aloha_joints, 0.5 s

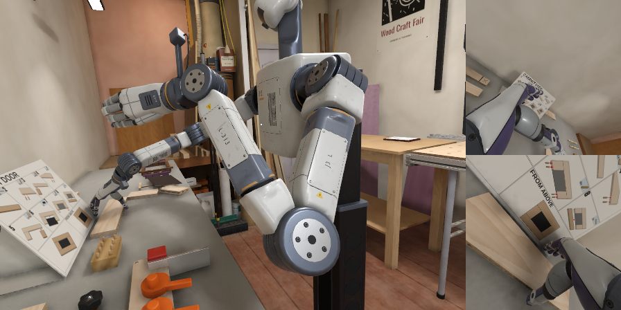R joints 61 39 -76 68 32 -55 35, 703 -335 30, 1 -35 -94, 100 5 -1, 96, tips 15 -10 123, 21 103 125, 4 104 125, -13 104 122, -27 100 104. L joints 32 26 -16 136 39 -67 110, 506 55 428, 26 -96 -4, -95 -26 15, 96, tips 15 12 123, 21 -106 124, 4 -106 125, -13 -107 122, -28 -104 102. Torso joints 784. Base. Camera 428 682 386, -24 -95 -18, -96 26 -8
[0.565, 0.452, -0.280, 2.378, 0.689, -1.162, 1.912, 1.00, 0.015, 0.012, 0.123, 0.021, -0.106, 0.124, 0.004, -0.106, 0.125, -0.013, -0.107, 0.122, -0.028, -0.104, 0.102, 1.067, 0.675, -1.330, 1.194, 0.567, -0.967, 0.617, 1.00, 0.015, -0.010, 0.123, 0.021, 0.103, 0.125, 0.004, 0.104, 0.125, -0.013, 0.104, 0.122, -0.027, 0.100, 0.104, 0.784, 0.000, 0.000, 0.000]

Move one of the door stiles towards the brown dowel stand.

[0.565, 0.452, -0.280, 2.378, 0.690, -1.161, 1.912, 1.00, 0.015, 0.012, 0.123, 0.021, -0.106, 0.124, 0.004, -0.106, 0.125, -0.013, -0.107, 0.122, -0.028, -0.104, 0.102, 1.048, 0.661, -1.331, 1.166, 0.549, -0.941, 0.628, 1.00, 0.015, -0.010, 0.124, 0.021, 0.103, 0.125, 0.004, 0.104, 0.125, -0.013, 0.105, 0.122, -0.028, 0.102, 0.103, 0.784, 0.000, 0.000, 0.000]
